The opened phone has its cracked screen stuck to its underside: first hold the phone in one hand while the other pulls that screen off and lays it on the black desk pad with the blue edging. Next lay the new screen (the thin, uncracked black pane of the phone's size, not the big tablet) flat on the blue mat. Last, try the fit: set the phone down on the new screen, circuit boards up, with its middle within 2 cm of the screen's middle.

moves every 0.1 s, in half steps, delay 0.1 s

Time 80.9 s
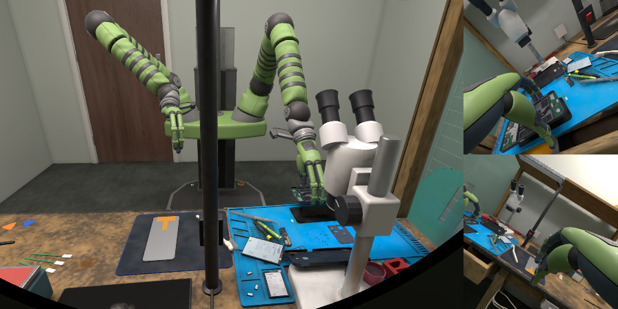C524 R456576440514582444519442421030t515518647i523563644m506563644e372487523 L552597407509596475489526596079t514504646i523411644m506411645e540487517

L499520501493500495500
L499534501492500494500
R501498501 L500540500489498494500
L501538499490498495500
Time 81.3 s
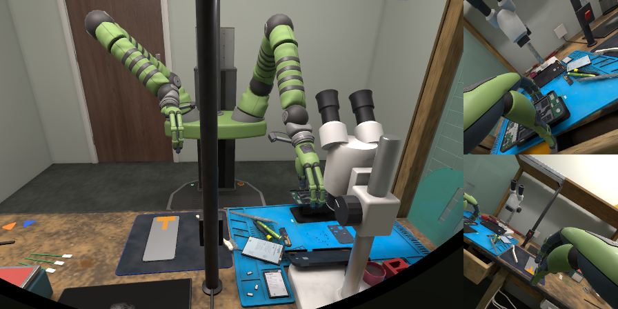C524 R455576440514582444519442421030t515518647i523563644m506563644e372487523 L552601407512595472490530595079t514504646i523411644m506411645e539490515

L501532499493500495500
L500524500
L500518500499500499500
L499512501
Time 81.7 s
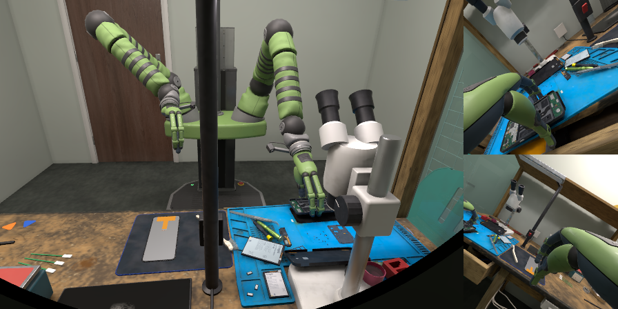C524 R456576440514582444519442421030t515518647i523563644m506563644e372487523 L553607406514594468490534594079t514504646i523411644m506411645e538493512

L501508501
hold
hold
hold
